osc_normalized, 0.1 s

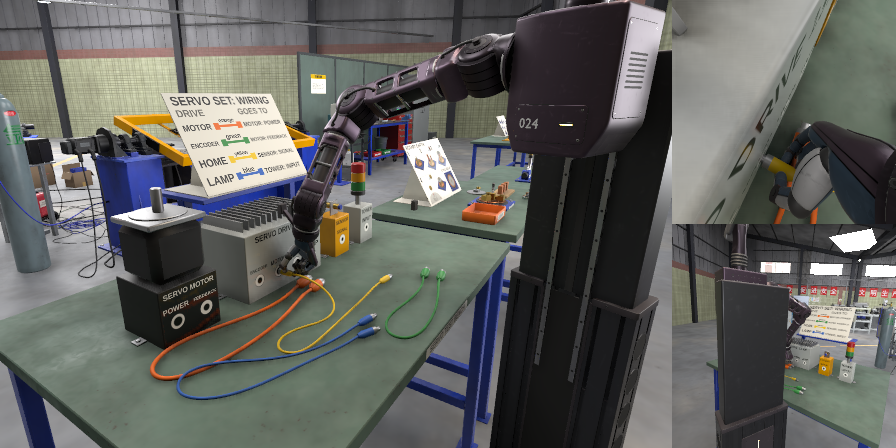R 349 -491 45, 65 -13 -75, -76 -21 -62, 4, tips 14 26 90, 15 48 93, 5 38 53, -9 36 47, -18 36 43. Base. Camera 808 360 471, -56 -78 -29, -81 59 -1

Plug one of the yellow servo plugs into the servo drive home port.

[0.008, -0.014, 0.003, 0.000, 0.000, 0.000, 1.00, 0.000, 0.000, 0.000, 0.000, 0.000, 0.000, 0.000, 0.000, 0.000, 0.000, 0.000, 0.000, 0.000, 0.000, 0.000, 0.000, 0.000, 0.000]
